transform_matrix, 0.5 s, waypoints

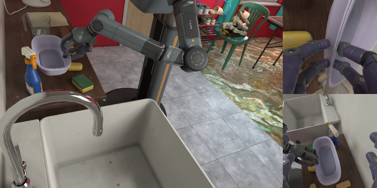R 620 24 458, 14 78 -61, 98 -21 -5, 151, tips 22 -87 176, 22 87 176, -22 87 176, -22 -87 176. L 518 121 114, 58 -29 -76, 81 12 58, 0, tips 22 9 175, 22 -8 175, -22 -8 175, -22 9 175. Camera 672 1078 699, -43 -64 -64, -89 42 18
right matrix: 0.170 0.976 0.136 0.620 0.584 -0.211 0.784 0.024 0.794 -0.054 -0.605 0.458; gripper: 0.151; thumb: 0.022 -0.087 0.176; index: 0.022 0.087 0.176; middle: -0.022 0.087 0.176; ring: -0.022 -0.087 0.176
left matrix: 0.074 0.809 0.583 0.518 0.951 0.118 -0.285 0.121 -0.299 0.576 -0.761 0.114; gripper: 0.000; thumb: 0.022 0.009 0.175; index: 0.022 -0.008 0.175; middle: -0.022 -0.008 0.175; ring: -0.022 0.009 0.175

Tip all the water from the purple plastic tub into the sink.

right matrix: 0.169 0.976 0.137 0.620 0.583 -0.211 0.784 0.023 0.794 -0.053 -0.605 0.501
left matrix: 0.079 0.799 0.596 0.517 0.950 0.120 -0.287 0.121 -0.301 0.590 -0.750 0.158; thumb: 0.022 -0.011 0.164; index: 0.022 0.022 0.158; middle: -0.022 0.022 0.157; ring: -0.022 -0.021 0.158
